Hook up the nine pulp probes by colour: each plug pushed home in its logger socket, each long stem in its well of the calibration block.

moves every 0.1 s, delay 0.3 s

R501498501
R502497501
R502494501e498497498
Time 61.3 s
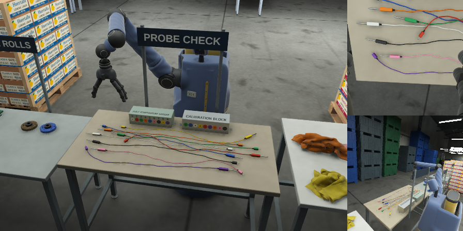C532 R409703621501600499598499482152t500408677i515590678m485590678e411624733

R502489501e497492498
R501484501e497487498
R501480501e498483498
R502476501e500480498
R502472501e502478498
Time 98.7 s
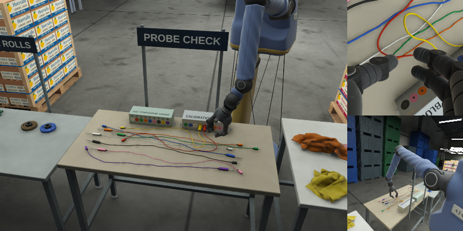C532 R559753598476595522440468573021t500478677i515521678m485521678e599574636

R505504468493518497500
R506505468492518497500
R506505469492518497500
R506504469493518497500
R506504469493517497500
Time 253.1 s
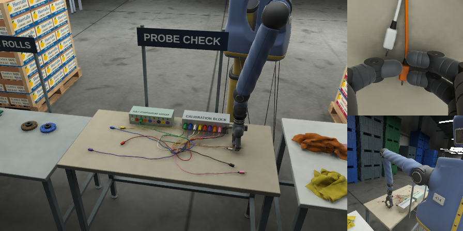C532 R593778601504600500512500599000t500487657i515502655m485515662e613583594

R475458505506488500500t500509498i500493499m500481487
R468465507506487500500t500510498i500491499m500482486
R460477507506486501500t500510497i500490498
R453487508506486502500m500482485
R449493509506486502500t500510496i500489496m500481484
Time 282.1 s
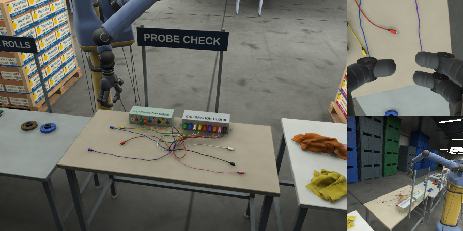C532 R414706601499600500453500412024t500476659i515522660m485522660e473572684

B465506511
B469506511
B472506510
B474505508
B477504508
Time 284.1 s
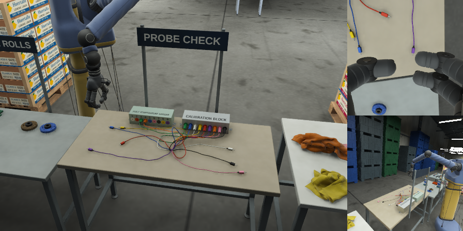C532 R399706600499600500461500408024t500476659i515522660m485522660e451572686

R516548508500482501500
R517551510500480501500
R516551510499480501500
R516550510499481500500
R515550511500481501500
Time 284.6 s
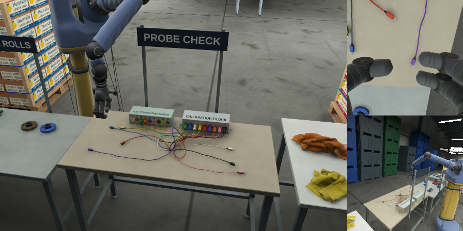C532 R406729603498600501488500401033t500471659i515527660m485527660e453580684

R515551510500481501500
R515549509499482501500
R513542508499484500500
R510530506499488500500
R504515504500494500500
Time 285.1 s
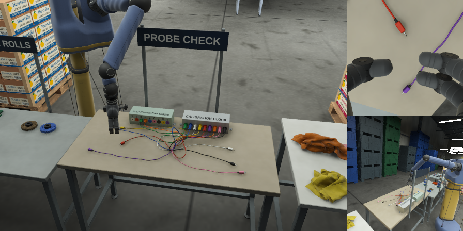C532 R416757608497600500524500403033t500471659i515527660m485527660e452591681

R501503502
hold
hold
hold
hold
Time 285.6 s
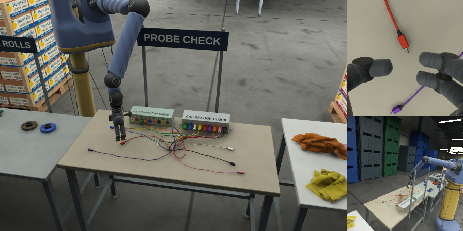C532 R419766610497600499534500406033t500471659i515527660m485527660e450595679

hold
R499499500
hold
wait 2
R504506504500498500500t500501500i500499500m500499500
R509515508500497500500
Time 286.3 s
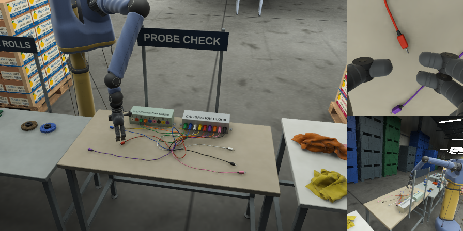C532 R419766609497600499534500406033t500471659i515527660m485527660e450595679

R511519509499497500500
R510519509499497500500
R507516506
R503513503500499500500t500504500i500496500m500496500
R500512502t500505500i500495500m500495500
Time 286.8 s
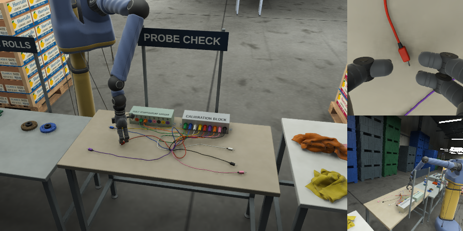C532 R423774613497600498539500408032t500472659i515526660m485526660e449598678

R499511501i500495500m500495500
R499506501t500503500i500495500m500495500
Rt500503500i500495500m500495500
R499498501i500495500m500495500
Rt500503500i500495500m500495500
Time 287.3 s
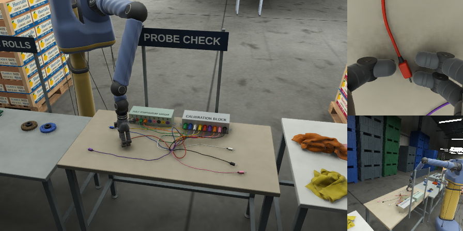C532 R424781613497600499539500408022t500477659i515521660m485521660e447601676

Rt500504500i500495500m500495500
Rt500504500i500495500m500495500
Rt500499500i500495500m500499500
Ri500495500
Ri500495500
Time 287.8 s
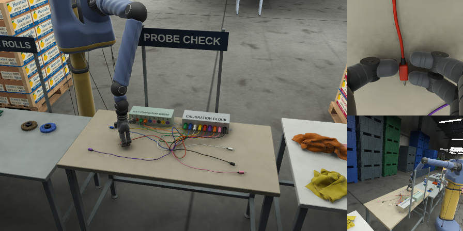C532 R424780613497600498539500408011t500481659i515514660m485515661e447601676

Rt500502499i500500499m500499499
Rt500510495i500495496m500492496
Rt500517491i500490493m500486493
Rt500520488i500485491m500483490
Rt500519488
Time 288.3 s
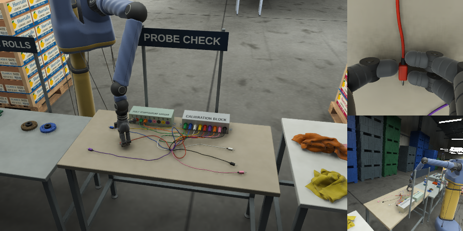C532 R424780613497600498539500408007t500482658i515509659m485514660e447601676

R499497501t500520488i500485491m500483491
R499488501500501500500i500484491
R500480502501503499500
R501482504503508498500t500520487m500482490
R500489507504513498500
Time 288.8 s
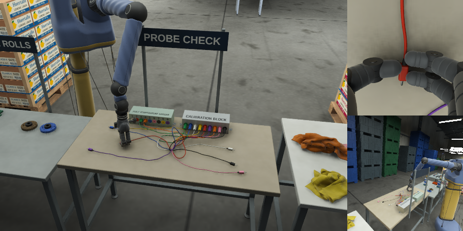C532 R424779613497600499539500408004t500484658i515509660m485513660e448600676

R501492508505516498500
R500493508506517497500
R501493509506518496500
R501493509506518497500
R501493509505517497500
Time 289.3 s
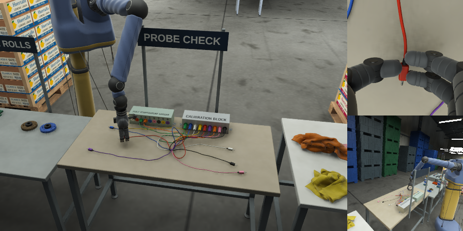C532 R425773617501600506516506401004t500484659i515509660m485512660e447597677

R501493508505517497500
R501493509506518497500
R501493509506518497500
R501494509506517496500
R501493508505517496500
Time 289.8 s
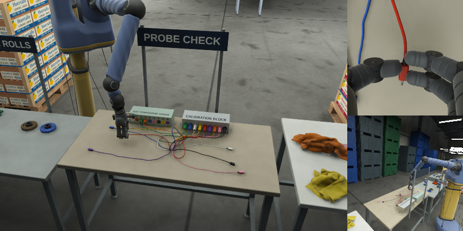C532 R427769621509598515483516403004t500484659i515509660m485512660e444597675

R501493509505518496500
R501493510506518497500i500483489m500481490
R501494510506517497500
R501493509506517497500
R501493509506517496500
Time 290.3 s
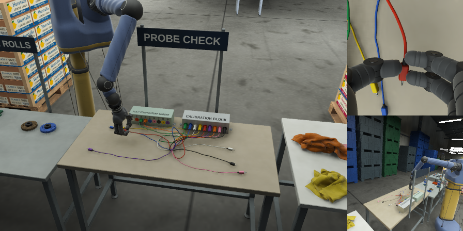C532 R428766626521596520453527416004t500484659i515508660m485512660e441597673

R501493509505518496500
R501494510505518497500
R501493509505517497500
R502494509506517496500
R501495510506518496500
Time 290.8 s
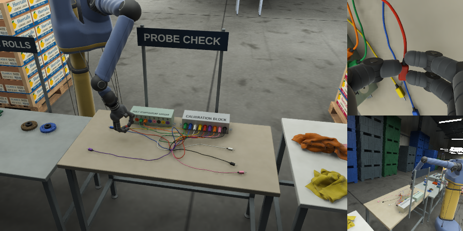C532 R429763630533592520431538439004t500484659i515508660m485512660e439597672

R501496509504518496500
R501497509503517496500
R501500509503517495500
R501502509502518495500
R501504508501518495500
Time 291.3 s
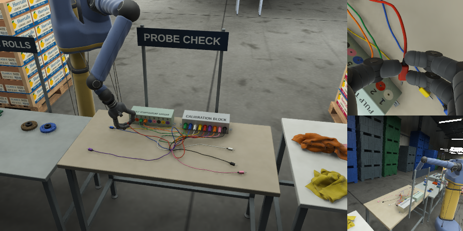C532 R431761635545588515418547468004t500484659i515508660m485512660e437598671

R501506509501517494500
R502507509500517494500
R501507509500517494500
R501505507500515495500
R501504505500511497500
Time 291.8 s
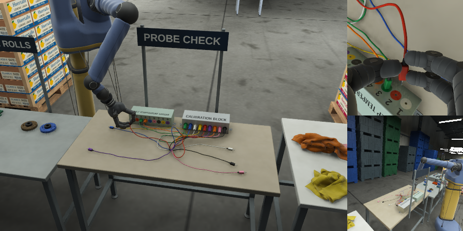C532 R432764639556583501417556497004t500484659i515508660m485512660e435601669

R500502504500506498500
hold
hold
hold
R502502508
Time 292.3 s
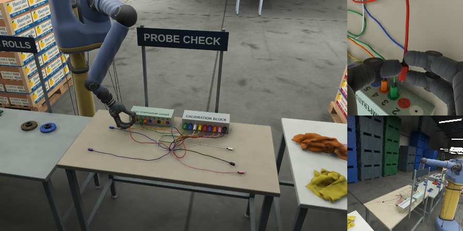C532 R433767641560580491421560512004t500484659i515508660m485512660e434604668

R504505516500499500500
R505507520
R505508520500499500500
R504508518501499500500
R503506516501499500500
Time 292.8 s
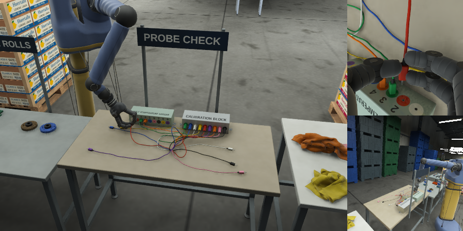C532 R435769646560580492421560511004t500484659i515508660m485512660e434604668

R502503510
hold
hold
hold
R501498506501499500500
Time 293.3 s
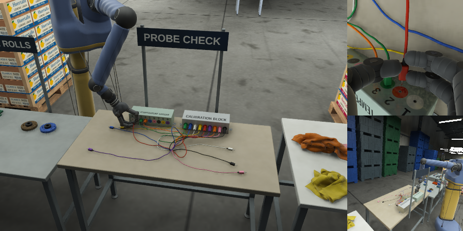C532 R436772652560580493421560510004t500484659i515508660m485512660e433606668

R503498512
R502499512501499500500
R501499510
R500499508
R501499508
hold
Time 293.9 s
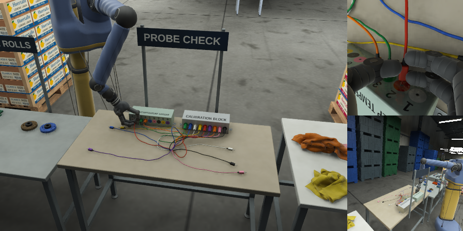C532 R437772656560580495421560510004t500484659i515508661m485512660e433605668

R500499504
hold
hold
R500499506
R501499509
R501499511
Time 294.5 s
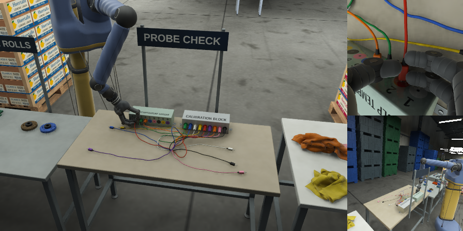C532 R438772657560580495421560510004t500484659i515508661m485512660e433605668

R501499511
hold
hold
R500499505t500519488i500485490m500483491
R499499501t500509494i500496495m500494495
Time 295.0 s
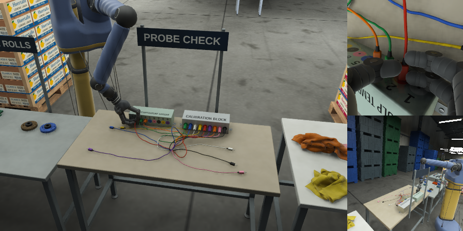C532 R438772659560580495421560510004t500484659i515508661m485512660e434604668

Rt500497500i500509499m500506499
Rt500492501i500514499m500510499
Rt500490502i500515500m500510500
Rt500493500i500509501m500509501
R499499500t500498499m500507501
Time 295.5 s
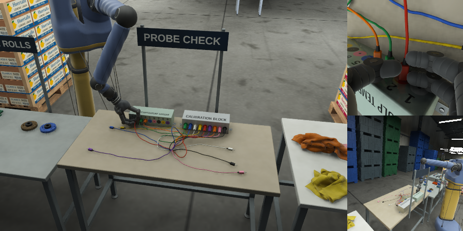C532 R438772659560580495421560510010t500482659i515514659m485516659e434605668

R498497500
R494489498i500499500m500501500
R489481495499499500500m500498500
R487479493499495502500m500497500
R487482493500491504500
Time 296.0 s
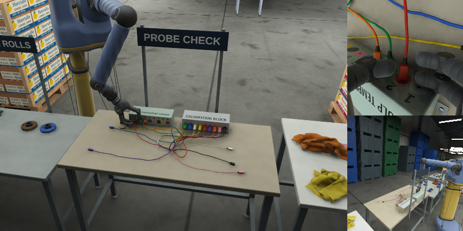C532 R437770658560580495421560510026t500476658i515523660m485526660e434604669

R488483493500487506500
R487485492499484508500
R487485492499483509500
R486486494499483509500e511489508
R486488495498482508500
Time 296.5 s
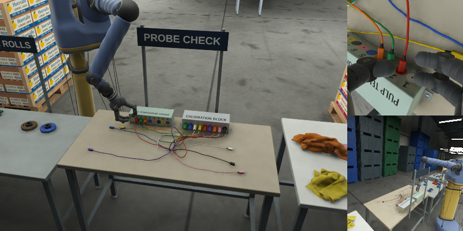C532 R430761654553585505415553494024t500476658i515522660m485523660e438595672

R485492496498482508500
R485495498497483508500
R484498499496483508500
R483501500495483507500
R483503502495482507500
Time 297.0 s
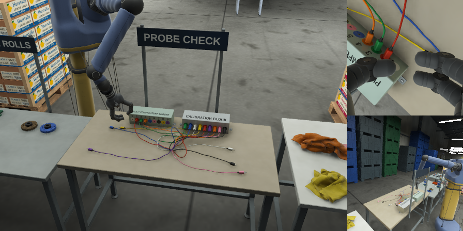C532 R422757652536592515415539464024t500476658i515522660m485523660e443589676

R481505503494482507500
R481505503494483507500
R481506504494483507500
R481505503494483507500
R482505503494483507500
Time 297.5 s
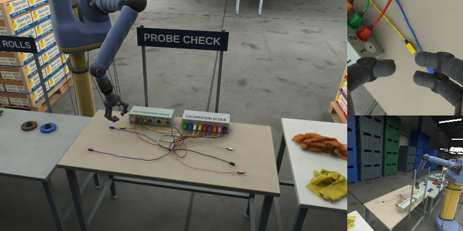C532 R412760652519597515429524434024t500476658i515522660m485523660e447587679

R482505503494483507500
R481506503494483507500
R481506504494483506500
R484505504495486505500
R488503503496489504500
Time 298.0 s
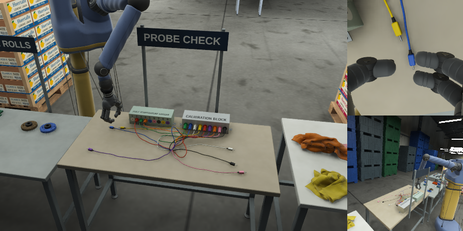C532 R402764653503600507452508413024t500476658i515522660m485523660e451586681

R493501502498494503500
hold
hold
R507500498500499500500
R515503497500497500500
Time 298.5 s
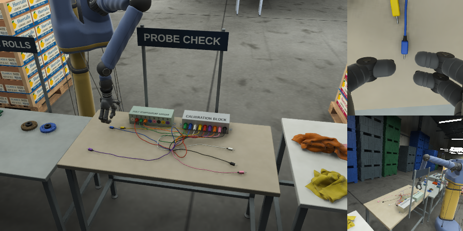C532 R397766654497600501467500406024t500476658i515522660m485523660e453587682

R513507498
R505511500
R500513500
R499515500
R498515500
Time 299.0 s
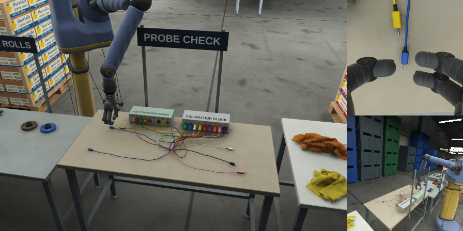C532 R402769653496600501469500405024t500476658i515522660m485523660e452588682

R499515501t500504500i500496500m500496500
R499515501i500495500m500495500
R499514501t500504500i500495500m500495500
R499508501t500503500i500495500m500495500
Rt500503500i500495500m500495500
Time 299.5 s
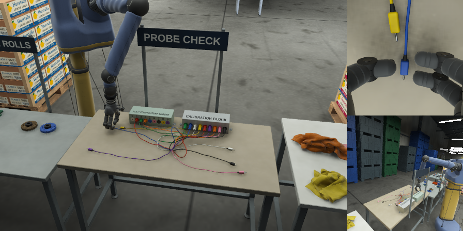C532 R402778653496600502469500405019t500478658i515520660m485520660e449594678

Rt500503500i500495500m500495500
Rt500504500i500495500m500495500
Rt500504500i500495500m500495500
R499499500t500499500i500495500m500500499
Ri500495500
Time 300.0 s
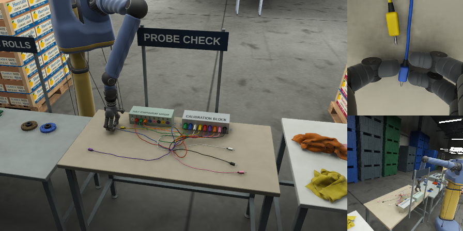C532 R402780653496600501469500405008t500482659i515513660m485514660e448595677

Ri500494499m500501499
Ri500494499
Rt500502499i500499499
Rt500510495i500494496m500494497
R499497501t500517491i500488492m500488494
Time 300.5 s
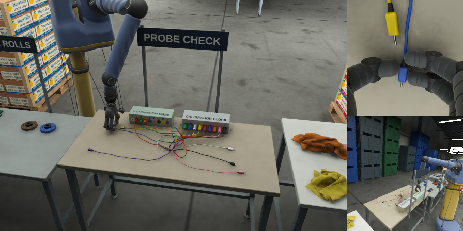C532 R402780653496600501469500405007t500481659i515507661m485514660e448595677

R500488499t500521487i500483489m500483491
R500479494
R503477479t500520487m500483491
R505479465500499499500i500483489m500483491
R507480455e502501501
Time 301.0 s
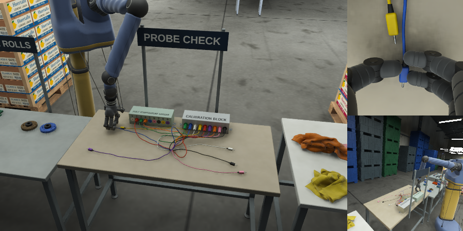C532 R402776652496600501469500405003t500484658i515507661m485513659e449592679

R507480452499500499500t500520487
R508478454
R510476459
R510471463500500499500
R511467467
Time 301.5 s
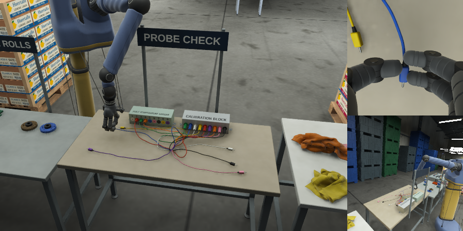C532 R406765629497600501470500405003t500485658i515507661m485513660e451590680

R513463473499500498500
R515460478
R516457483
R516455487
R512461491500500499500
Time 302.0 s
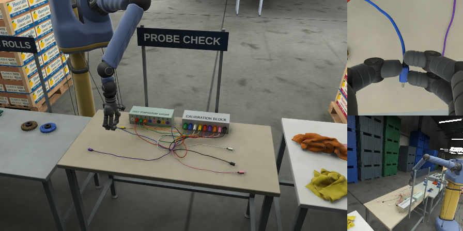C532 R413748611499600500470500405003t500485659i515507661m485513660e453584683

R509470494
R505484497
R501494499
hold
hold
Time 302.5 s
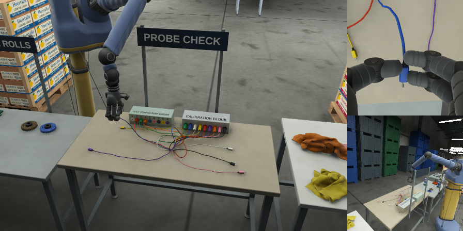C532 R420730606500600500470500405003t500485659i515507661m485513660e456576688

hold
hold
R498498502
hold
hold
hold
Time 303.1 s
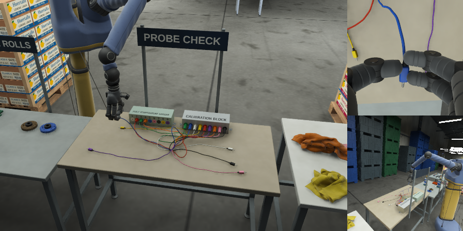C532 R420730606500600500470500405003t500485659i515507661m485513660e456576688

hold
B502500499
B505500498
B508499496
B511499495
B514499495
B516499494
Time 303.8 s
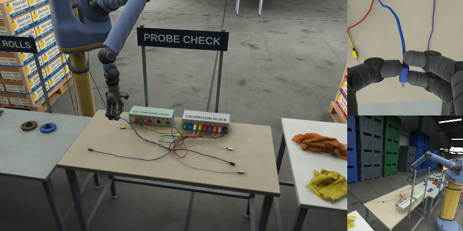C532 R420730606500600500469500405003t500485659i515507661m485513660e457576688

B518499492
B521499491
B524498490
B527498489
B529498488
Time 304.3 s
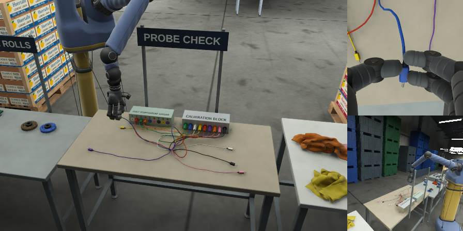C532 R422730607500600500467500406003t500485659i515507661m485513660e461576688

B531497486
B534497486
B537497485
B538497484
B540497483
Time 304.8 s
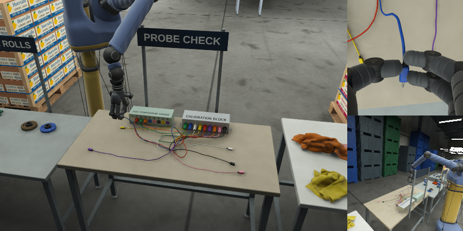C532 R426730608500600500463500407003t500485659i515507661m485513660e469576687

B543497482
B545496481
B547496480
B549496479
B551496479
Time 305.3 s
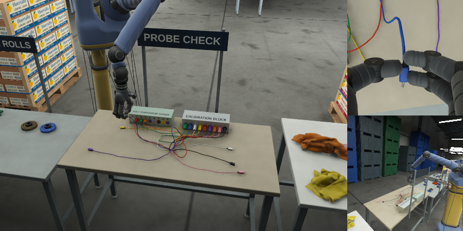C532 R432730610500600500457500410003t500485659i515507661m485513660e480576686

B552495478
B554495477
B556495477
B557495476
B558495475
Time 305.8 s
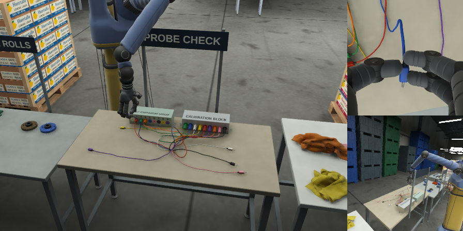C532 R439730611500600500450500414003t500485659i515507661m485513660e494576683

B560495475
B562495474
B562494474
B563494473
B564494473
